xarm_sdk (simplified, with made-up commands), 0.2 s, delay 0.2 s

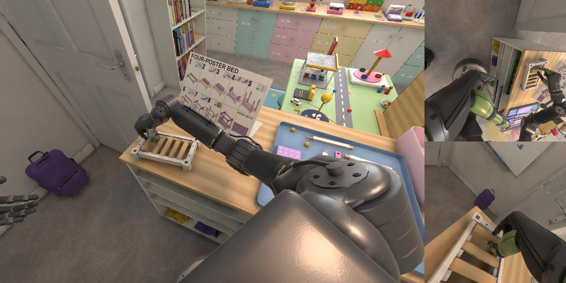R 629 -131 70, 11 1 -99, 77 63 9, 7, tips 16 31 124, 15 61 125, 7 45 63, -10 43 56, -22 42 51. L 490 203 242, -22 -96 -17, -17 -14 98, 96, tips 15 12 123, 21 -106 124, 4 -106 125, -13 -107 122, -28 -104 102. Base. Head -37 49. Camera 86 -46 619, 51 -39 -76, -61 -80 0
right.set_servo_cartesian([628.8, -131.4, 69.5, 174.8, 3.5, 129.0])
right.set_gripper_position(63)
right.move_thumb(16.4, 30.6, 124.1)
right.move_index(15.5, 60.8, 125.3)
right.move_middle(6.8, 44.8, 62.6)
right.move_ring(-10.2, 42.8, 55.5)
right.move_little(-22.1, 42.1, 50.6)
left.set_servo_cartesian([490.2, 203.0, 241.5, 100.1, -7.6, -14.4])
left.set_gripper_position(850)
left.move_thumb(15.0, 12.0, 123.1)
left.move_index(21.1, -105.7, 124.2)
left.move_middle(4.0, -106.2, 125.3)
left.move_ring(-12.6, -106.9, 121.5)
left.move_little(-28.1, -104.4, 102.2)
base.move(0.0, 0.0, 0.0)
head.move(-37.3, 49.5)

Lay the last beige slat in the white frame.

right.set_servo_cartesian([630.6, -130.7, 67.2, 176.8, 3.9, 130.1])
right.set_gripper_position(0)
right.move_thumb(17.6, 41.6, 121.0)
right.move_index(17.3, 50.1, 122.0)
right.move_middle(6.8, 44.8, 62.4)
right.move_ring(-10.5, 42.2, 56.2)
right.move_little(-21.7, 42.1, 50.5)
left.set_servo_cartesian([490.0, 202.8, 241.6, 100.2, -7.6, -14.4])
base.move(-0.1, 0.0, 0.0)
